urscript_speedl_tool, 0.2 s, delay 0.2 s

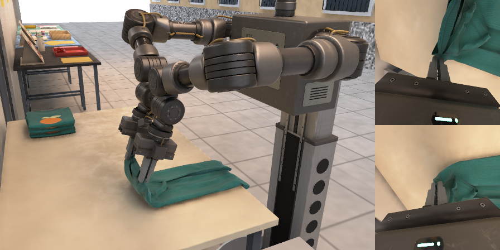R -177 479 953, -31 94 -15, 85 35 39, 4. L -116 480 821, -32 94 -14, 85 35 39, 4. Base. Camera 583, 0 36 93, 100 -1 0

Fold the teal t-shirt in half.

speedl(in_tool([0.003, 0.002, -0.004, 0.03, -0.01, 0.00]), a=5) # right
rq_move(255) # right
speedl(in_tool([0.000, 0.000, -0.006, 0.00, 0.00, 0.00]), a=5) # left
rq_move(255) # left
set_base([0.000, 0.000, 0.00])
